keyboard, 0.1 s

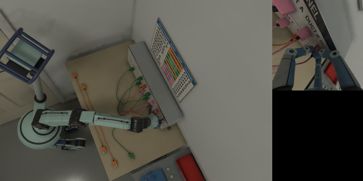R 259 1315 309, 64 71 29, 68 -36 -64, 17, tips 0 -21 145, -4 -3 132, -18 13 146. Base. Camera 1478, 8 93 35, 100 -8 0

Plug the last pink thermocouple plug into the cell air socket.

> a5 r1 s3 z10 thumb 0 -3 0 index 8 5 4 middle -2 1 0
